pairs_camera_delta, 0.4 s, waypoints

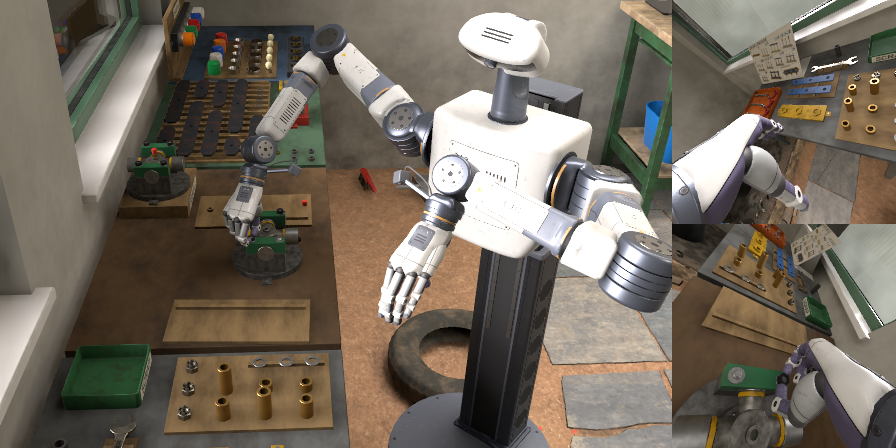R -208 42 1810, -1 85 52, -34 49 -80, 6, tips 18 31 107, 18 60 108, 6 43 69, -9 40 61, -21 40 55. L 121 126 1294, -1 85 53, 66 -39 64, 96, tips 15 12 123, 21 -106 124, 4 -106 125, -13 -107 122, -28 -104 102. Base. Camera 1085, 1 -85 -52

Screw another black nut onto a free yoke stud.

R: position x=+0 y=+1 z=+1 rotation rx=+0.0 ry=+1.7 rz=+1.0 grip=-6 thumb thumb_x=+3 thumb_y=+24 thumb_z=-15 index index_x=+5 index_y=-23 index_z=-16 middle middle_x=+1 middle_y=+0 middle_z=-4 ring ring_x=+0 ring_y=+1 ring_z=-4 little little_x=+0 little_y=+1 little_z=-3 | L: position x=+0 y=+0 z=+0 | base forward=+0 left=+0 turn_left=+0.0
